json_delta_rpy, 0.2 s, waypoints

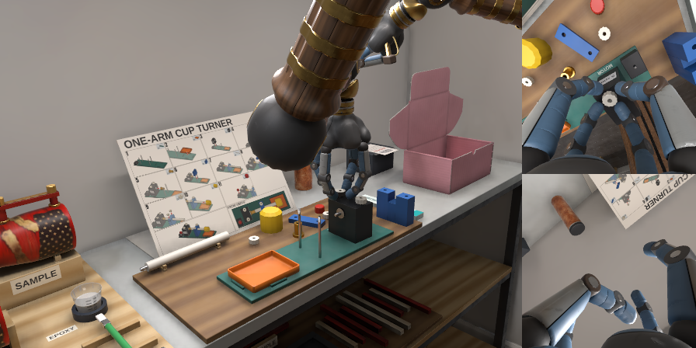R 679 -242 389, 79 21 -58, 56 15 82, 18, tips 0 34 121, 71 16 184, 0 72 179, -77 0 179. L 540 -86 126, 0 1 -100, 18 -98 -1, 33, tips 0 27 179, 26 0 178, 0 -26 178, -26 0 179. Base. Camera -144 686 515, 74 -59 -32, -63 -77 -5

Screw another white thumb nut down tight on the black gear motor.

{"right": {"position": {"x": 0.0, "y": -0.2, "z": 0.0}, "thumb": {"thumb_x": 0.0, "thumb_y": 0.3, "thumb_z": -0.1}, "index": {"index_x": 0.0, "index_y": -0.7, "index_z": 0.3}, "middle": {"middle_x": 0.0, "middle_y": -0.3, "middle_z": 0.0}, "ring": {"ring_x": 0.0, "ring_y": -0.5, "ring_z": 0.2}}, "left": {"position": {"x": 0.0, "y": -0.1, "z": -0.1}, "rotation": {"roll": 0.1, "pitch": 0.1, "yaw": -3.0}, "grip": 0.12, "thumb": {"thumb_x": 0.0, "thumb_y": -5.0, "thumb_z": 0.0}, "index": {"index_x": -4.0, "index_y": 0.0, "index_z": 0.0}, "middle": {"middle_x": 0.0, "middle_y": 4.0, "middle_z": 0.0}, "ring": {"ring_x": 5.0, "ring_y": 0.0, "ring_z": 0.0}}, "base": {"forward": 0.2, "left": 0.0, "turn_left": 0.0}}
